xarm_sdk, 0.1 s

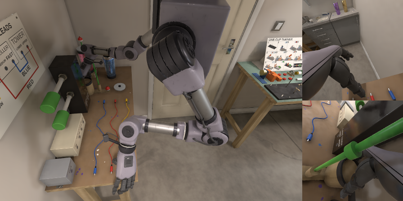R 647 -226 107, 25 -5 -97, 20 98 0, 96, tips 15 -12 123, 26 105 124, 5 106 125, -11 40 66, -27 38 59. L 196 374 145, 38 3 -92, 42 -90 14, 96, tips 15 12 123, 26 -105 124, 5 -106 125, -16 -106 122, -40 -102 103. Base. Camera 28 593 813, 11 -71 -70, -98 -19 3
right.set_servo_cartesian([647.2, -225.6, 106.6, -179.8, 14.9, 168.6])
right.set_gripper_position(850)
right.move_thumb(15.0, -12.3, 123.0)
right.move_index(25.9, 105.5, 124.4)
right.move_middle(5.0, 106.4, 125.3)
right.move_ring(-11.3, 39.8, 66.4)
right.move_little(-27.1, 37.9, 59.4)
left.set_servo_cartesian([195.8, 373.7, 144.8, 171.3, -21.1, 28.1])
left.set_gripper_position(850)
left.move_thumb(15.0, 12.0, 123.1)
left.move_index(25.9, -105.4, 124.4)
left.move_middle(5.0, -106.2, 125.3)
left.move_ring(-16.1, -106.3, 121.7)
left.move_little(-39.7, -102.0, 103.2)
base.move(0.0, 0.0, 0.0)

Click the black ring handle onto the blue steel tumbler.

right.set_servo_cartesian([647.2, -225.8, 106.6, -179.8, 14.9, 168.6])
right.set_gripper_position(835)
right.move_thumb(15.0, -7.3, 124.0)
right.move_index(25.9, 100.5, 125.4)
right.move_middle(5.0, 101.4, 125.3)
right.move_ring(-11.0, 39.9, 66.6)
right.move_little(-26.9, 38.0, 59.3)
base.move(-0.2, 0.1, 0.0)
